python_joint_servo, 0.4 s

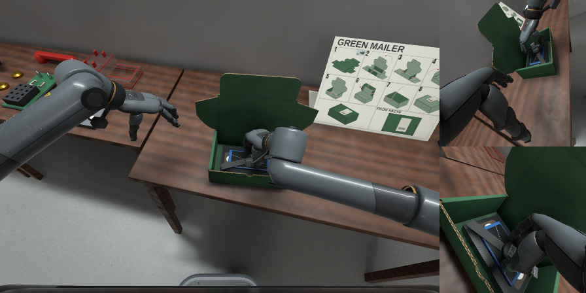R joints 28 56 -62 121 17 -60 60, 502 -104 57, 0 0 -100, 95 31 0, 40, tips 17 14 124, 25 68 126, 6 71 125, -14 62 121. L joints 23 63 -26 121 78 -64 -16, 521 184 167, 1 0 -100, -49 87 -1, 96, tips 17 15 121, 29 -109 122, 6 -109 124, -18 -109 120. Torso joints 673. Base. Head 0 54. Camera 123 0 638, 58 0 -81, 0 -100 0
right.servo_j([0.488, 0.969, -1.080, 2.115, 0.304, -1.046, 1.047])
right.gripper.move(0.040)
right.move_thumb(0.017, 0.014, 0.124)
right.move_index(0.025, 0.068, 0.126)
right.move_middle(0.006, 0.071, 0.125)
right.move_ring(-0.014, 0.062, 0.121)
left.servo_j([0.397, 1.104, -0.449, 2.106, 1.366, -1.116, -0.284])
left.gripper.move(0.096)
left.move_thumb(0.017, 0.015, 0.121)
left.move_index(0.029, -0.109, 0.122)
left.move_middle(0.006, -0.109, 0.124)
left.move_ring(-0.018, -0.109, 0.120)
torso.move(0.673)
base.move(0.000, 0.000, 0.000)
head.move(0.001, 0.949)

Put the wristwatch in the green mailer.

right.gripper.move(0.062)
right.move_thumb(0.017, 0.005, 0.124)
right.move_index(0.027, 0.085, 0.125)
right.move_middle(0.006, 0.084, 0.125)
right.move_ring(-0.016, 0.081, 0.121)
left.move_middle(0.006, -0.109, 0.123)
left.move_ring(-0.018, -0.108, 0.120)
head.move(-0.001, 0.950)
